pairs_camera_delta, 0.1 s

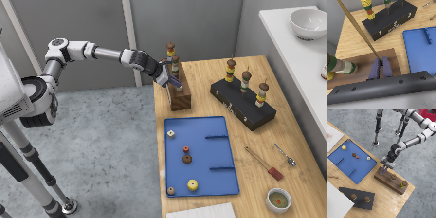R 67 -116 1331, 74 36 57, 16 73 -67, 9. Base. Camera 1044, -5 -67 -74

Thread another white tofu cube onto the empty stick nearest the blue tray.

position x=-1 y=-1 z=-1 rotation rx=+0.0 ry=-0.2 rz=+0.1 grip=+1 | base forward=+0 left=+0 turn_left=+0.0
